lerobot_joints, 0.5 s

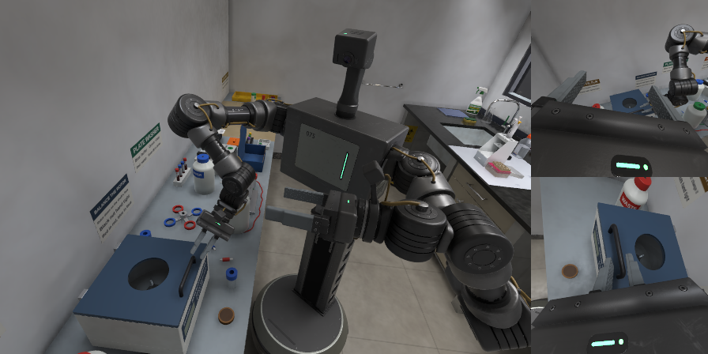R joints 105 9 -130 125 -67 -55 -22, 552 -129 271, 76 7 -65, 52 -68 53, 23. L joints 68 46 -22 115 -56 8 -104, 548 158 644, 41 -91 -7, -87 -37 -32, 110. Torso joints 865. Base. Camera 850 373 940, -63 -54 -56, -69 72 7
{"right_j1.pos": 105.4, "right_j2.pos": 8.8, "right_j3.pos": -130.0, "right_j4.pos": 124.9, "right_j5.pos": -66.9, "right_j6.pos": -54.6, "right_j7.pos": -22.0, "right_grip.pos": 21, "left_j1.pos": 68.2, "left_j2.pos": 45.6, "left_j3.pos": -22.4, "left_j4.pos": 115.5, "left_j5.pos": -56.3, "left_j6.pos": 8.0, "left_j7.pos": -104.2, "left_grip.pos": 100, "t1.pos": 865.1, "forward.pos": 0.0, "left.pos": 0.0, "turn_left.pos": 0.0}

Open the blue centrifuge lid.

{"right_j1.pos": 99.0, "right_j2.pos": 14.9, "right_j3.pos": -125.3, "right_j4.pos": 115.8, "right_j5.pos": -57.2, "right_j6.pos": -54.3, "right_j7.pos": -43.0, "right_grip.pos": 21, "left_j1.pos": 68.3, "left_j2.pos": 45.8, "left_j3.pos": -22.3, "left_j4.pos": 115.4, "left_j5.pos": -56.4, "left_j6.pos": 8.2, "left_j7.pos": -104.1, "left_grip.pos": 100, "t1.pos": 863.7, "forward.pos": 0.1, "left.pos": 0.0, "turn_left.pos": 0.0}
